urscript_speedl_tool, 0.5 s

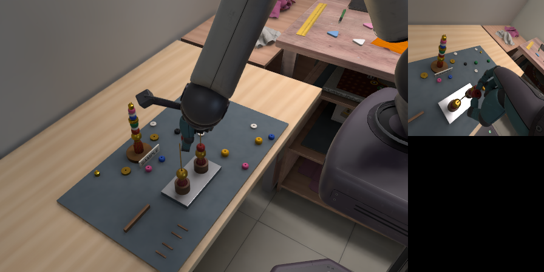R -42 560 581, -17 99 1, 7 0 100, 8, tips 18 30 106, 18 63 108, 6 45 62, -10 42 56, -22 42 51. Base. Camera 1512, 0 68 73, 100 1 0

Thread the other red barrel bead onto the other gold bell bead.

speedl(in_tool([0.030, 0.000, 0.015, 0.00, 0.00, 0.00]), a=5)
rq_move(255)
set_thumb([0.000, 0.000, 0.000])
set_index([0.000, 0.000, 0.000])
set_middle([0.000, 0.000, 0.000])
set_ring([0.000, 0.000, 0.000])
set_little([0.000, 0.000, 0.000])
set_base([0.000, 0.000, 0.000])
